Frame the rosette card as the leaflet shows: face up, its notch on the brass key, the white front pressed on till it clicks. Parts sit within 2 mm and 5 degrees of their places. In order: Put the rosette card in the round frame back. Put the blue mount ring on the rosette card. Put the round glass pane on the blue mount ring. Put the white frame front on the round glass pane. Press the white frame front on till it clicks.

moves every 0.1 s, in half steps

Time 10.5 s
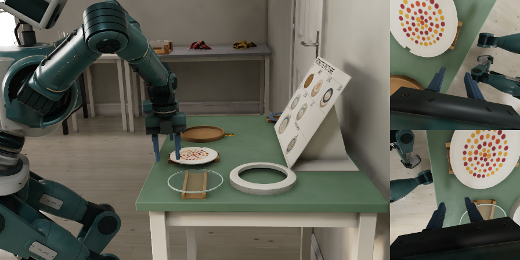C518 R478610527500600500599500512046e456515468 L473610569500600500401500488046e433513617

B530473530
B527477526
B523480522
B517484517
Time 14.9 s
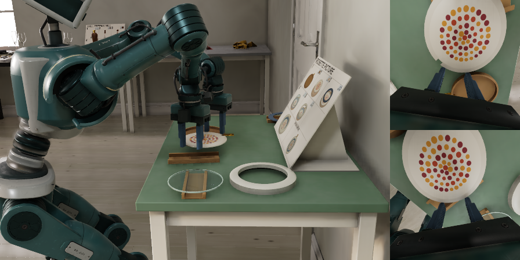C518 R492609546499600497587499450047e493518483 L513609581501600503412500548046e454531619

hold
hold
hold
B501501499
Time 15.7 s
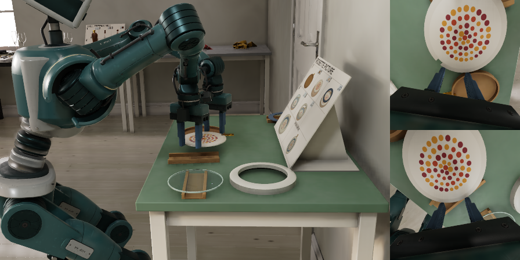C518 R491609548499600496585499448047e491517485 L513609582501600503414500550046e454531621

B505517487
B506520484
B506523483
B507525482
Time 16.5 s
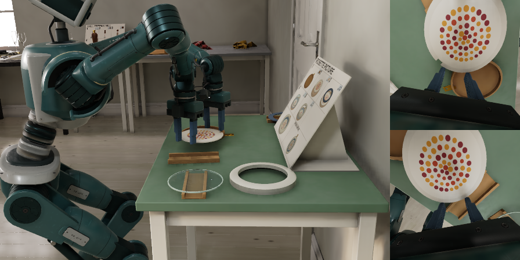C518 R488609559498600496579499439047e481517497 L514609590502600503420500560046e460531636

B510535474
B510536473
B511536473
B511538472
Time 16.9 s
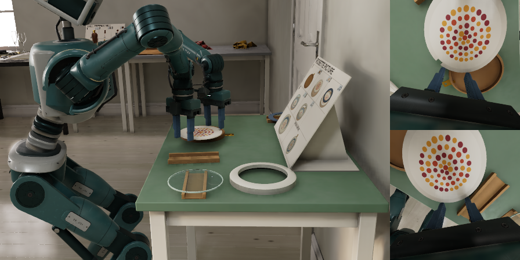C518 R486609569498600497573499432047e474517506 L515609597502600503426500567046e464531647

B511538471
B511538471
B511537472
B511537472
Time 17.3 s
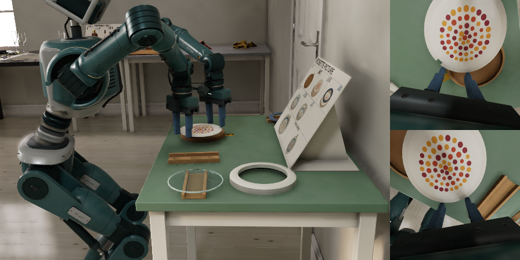C518 R486609578498600497566499425047e467517517 L516609604502600502432500573046e471531658

B511537472
B510536473
B510534474
B510533475
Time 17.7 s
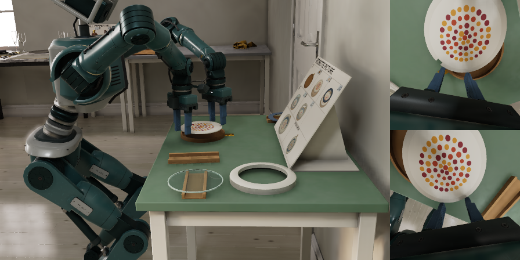C518 R485609586497600497560499420047e462517527 L518609610502600502438500579046e477531667

B509532476
B508529478
B508526480
B507524482
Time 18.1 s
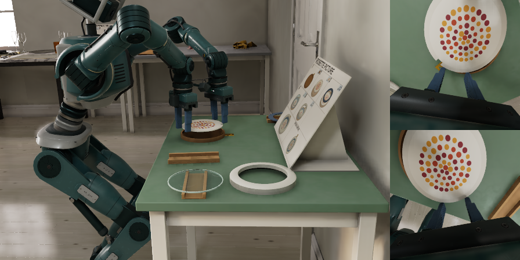C518 R486609593497600497555499417047e459517536 L520609614503600502443500582046e483531675

B506522483
B505519486
B504517488
B504514490
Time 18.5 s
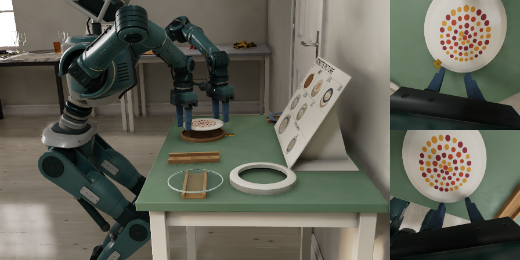C518 R486609598497600497551499414047e457517542 L522609618503600502447500585046e488531680

B503510492
B502506495
B501504497
hold
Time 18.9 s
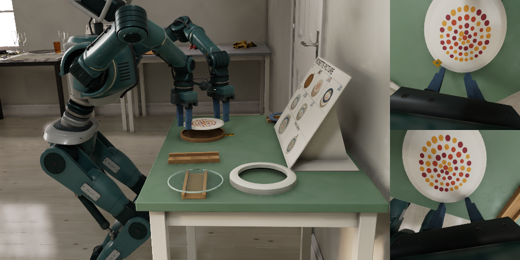C518 R487609599497600497550499413047e456517544 L522609618503600502449500586046e490531681

hold
hold
hold
hold
R514504512 L477510486
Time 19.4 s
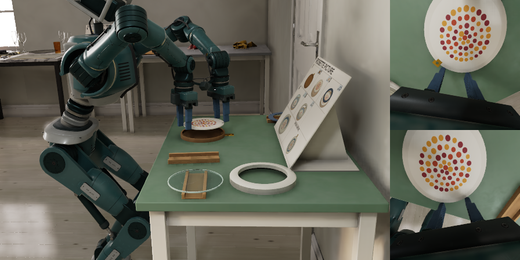C518 R487609599497600497550499413047e456517544 L522609618503600502449500586046e490531681

R512512513 L475520488
R508520512506498492500 L478526491
R505522509 L480528493
R505518506505498493500 L485522495
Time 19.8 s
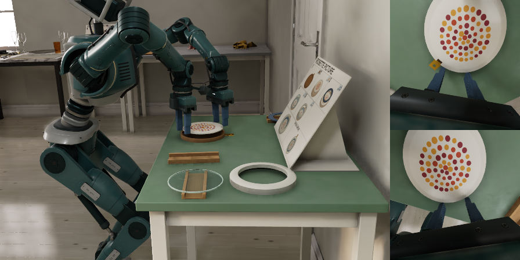C518 R486613600498600498549499413047e457519545 L521614619502600501449500586046e490533682

R506510503504500496500 L492512497
hold
hold
hold
R507498502
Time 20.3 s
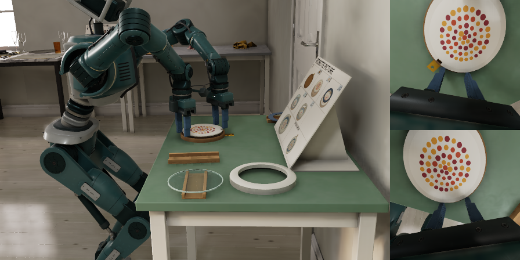C518 R486615600499600499549500413047e458520545 L521615619501600501449500586046e491534682

R507500502 L493502495
L493504495
R507502502 L493504495
L494502497
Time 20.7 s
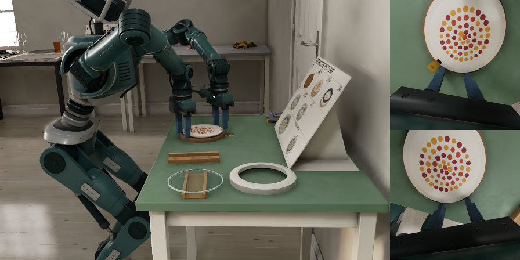C518 R486616600499600500549500413047e458520545 L521616619501600500449500586046e491534682

R504500502
R503498500 L499500499
R499498499 L500500500
R496498496 L501500501
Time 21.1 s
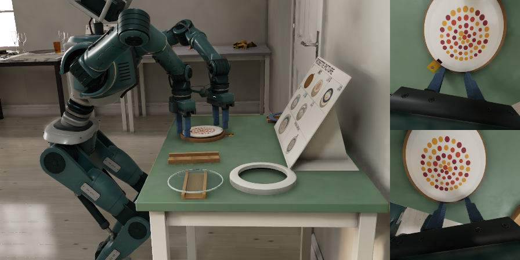C518 R486615600500600500549500413046e457520544 L521616619500600500449500586046e491534683

R493500495 L506500503
hold
hold
hold
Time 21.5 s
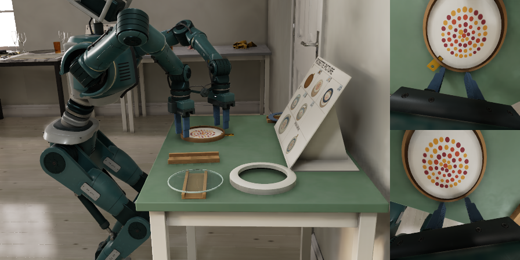C518 R485615599500600500549500413046e457520543 L522616620500600500449500586046e491534683

R500492500 L500490500500502500530
R500482500497500500500 L503478503500500500500
R497474500 L508470512500496500500
R496470501500500500500 L516468526500492500500
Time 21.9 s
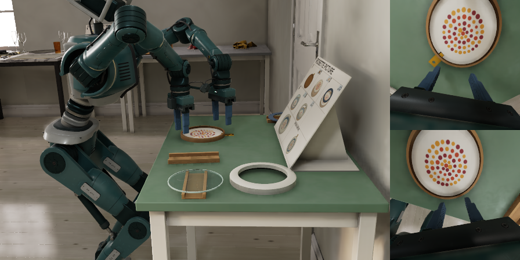C518 R484611599500600499549499413046e455518544 L523611622500600500448500585073e491532684

R490474501 L530478551500486500500
R486478502 L545492573500480500500
R483480502 L553500582500476500500
R483482502e486498491 L552500583500476500500
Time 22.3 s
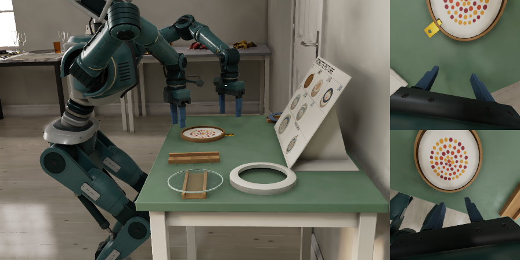C518 R482607600500600499549499413046e451515542 L531609635500600499437500577076e493530695

R483484502 L553500584501474501500
R484482504 L553500584500474500500
R483482502 L552500583501476499500e509518554
R483482502 L553500584501476499500e508520550
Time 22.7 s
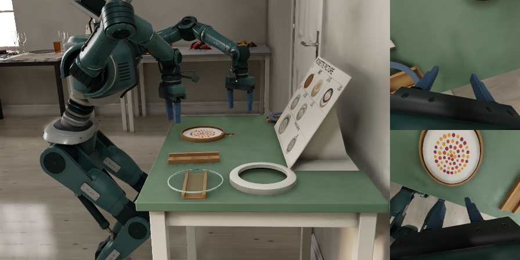C518 R477602600500600499549499413046e448514540 L545609657500600500421500562076e495532707

R484482501 L553502584500476500500
R483482502 L552500583500476500500e504520537
R483482502 L553500584500474500500e506528536
R483482502 L553500584500474500500e503524527
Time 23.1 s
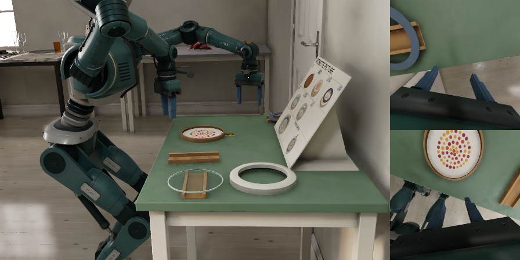C518 R474598600500600499549499413046e445513539 L556609676500600499411500545076e496537716

R484482504 L552500583500476500500e504522516
R486484502 L549500580501476499500e505524509
R487486501 L538500563501482499500
R490490501 L527500541500488500500
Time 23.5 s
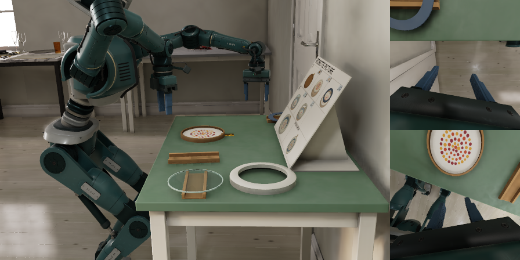C518 R471595601500600499549499413046e442512538 L565609690500600500405500532076e497542719

L515500519
L504500504
L500500500501500499500
hold
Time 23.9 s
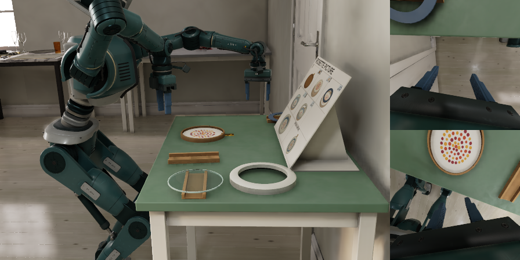C518 R470595601500600499549499413046e441511538 L567609693500600500404500529076e497543718

hold
B501495500
B503487500
B506479499
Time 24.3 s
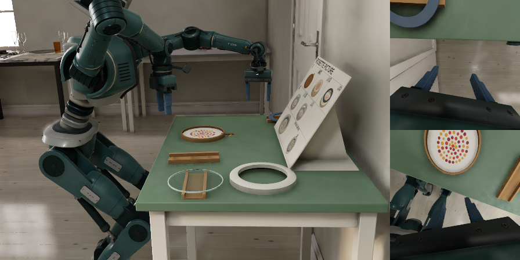C518 R470595599500600499549499413046e442511536 L567609691500600500404500529076e497543716

B507474499
B507472499
B507473499
B506478499
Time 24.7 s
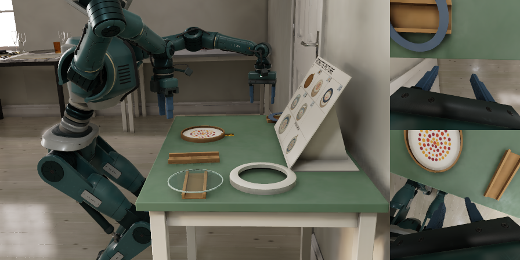C518 R472595584500600499549499413046e443511524 L569609676500600500404500530076e499543703

B504485500
B502494500
B504496500
B509491500
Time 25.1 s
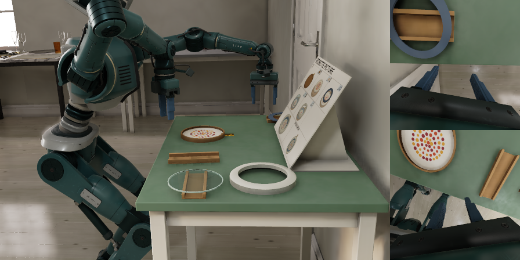C518 R473595581500600499549499413046e444511519 L570609673500600500404500530076e501543698

B516482500
B522475500
B526471500
B528469500
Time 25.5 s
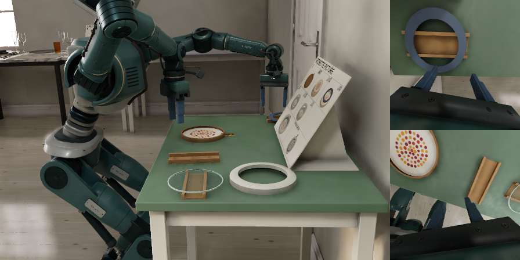C518 R483595568500600499549499413046e452511508 L580609660500600500404500530076e508543688

B527470500
B524473500
B520478500
B515484500
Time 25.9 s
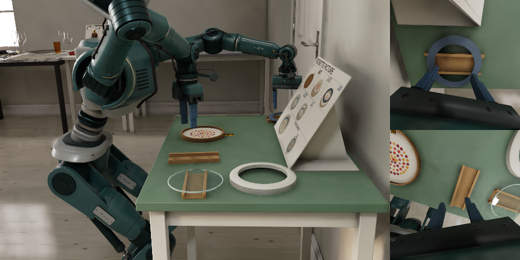C518 R492595556500600499549499413046e462511495 L589609648500600500404500530076e518543674

L500500500 B507492500
hold
hold
hold
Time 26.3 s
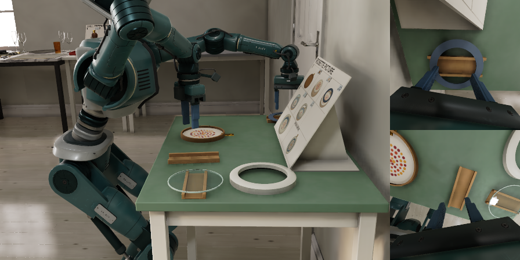C518 R493595555500600499549499413046e464511493 L589609647500600500404500530076e520543672

hold
hold
L497510500
L496522498
L494530500
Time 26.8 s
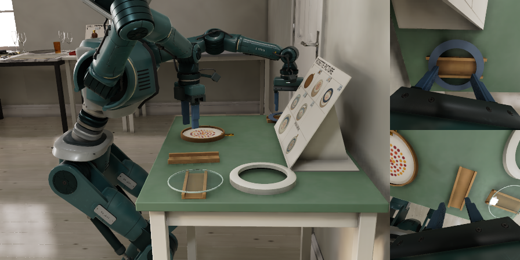C518 R493595555500600499549499413046e464511493 L589611647500600500404500530076e520544673

L496532498
L496526498
L499516499500500500515
hold
